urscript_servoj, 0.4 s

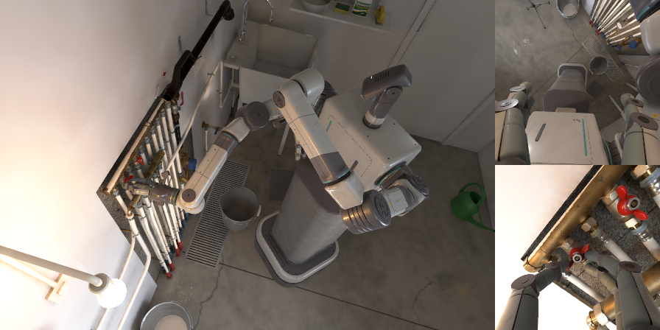R joints 101 2 -126 41 -149 76 59, 842 -254 1237, 71 -70 0, -50 -51 -69, 22, tips 0 -20 145, 12 19 146, -12 18 146. L joints 118 7 -71 79 -66 115 -8, 334 -62 1436, 0 0 -100, 0 -100 0, 126, tips 0 75 145, 12 -74 147, -12 -74 147. Torso joints 371. Camera 833 389 2225, -34 -44 -83, -87 49 9
servoj([1.7636, 0.0289, -2.2076, 0.7072, -2.6059, 1.3332, 1.0336]) # right
rq_move(211) # right
set_thumb([0.000, -0.020, 0.145]) # right
set_index([0.012, 0.019, 0.146]) # right
set_middle([-0.012, 0.018, 0.146]) # right
servoj([2.0582, 0.1303, -1.2336, 1.3864, -1.1499, 2.0066, -0.1384]) # left
rq_move(0) # left
set_thumb([0.000, 0.075, 0.145]) # left
set_index([0.012, -0.074, 0.147]) # left
set_middle([-0.012, -0.074, 0.147]) # left
set_torso([0.371])

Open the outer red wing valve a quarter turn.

servoj([1.7795, 0.0155, -2.2698, 0.7065, -2.5443, 1.3205, 0.5294]) # right
rq_move(250) # right
set_thumb([0.000, -0.014, 0.142]) # right
set_index([0.012, 0.014, 0.144]) # right
set_middle([-0.012, 0.014, 0.144]) # right
servoj([2.0581, 0.1295, -1.2341, 1.3843, -1.1505, 2.0068, -0.1400]) # left
